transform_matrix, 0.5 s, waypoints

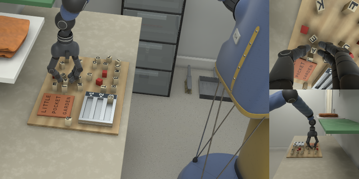R 827 -141 48, 0 0 -100, -100 -10 0, 23, tips 0 -23 176, 15 22 178, -15 22 178. Base. Camera 955 1358 1148, -22 -76 -61, -97 21 9
matrix: 0.100 -0.995 0.003 0.827 -0.995 -0.100 -0.001 -0.141 0.001 -0.003 -1.000 0.048; gripper: 0.023; thumb: 0.000 -0.023 0.176; index: 0.015 0.022 0.178; middle: -0.015 0.022 0.178
base: 0.000 0.000 0.000

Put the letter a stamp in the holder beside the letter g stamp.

matrix: 0.100 -0.995 0.003 0.827 -0.995 -0.100 -0.001 -0.141 0.002 -0.003 -1.000 0.048; gripper: 0.009; thumb: 0.000 -0.016 0.175; index: 0.015 0.015 0.177; middle: -0.015 0.014 0.177
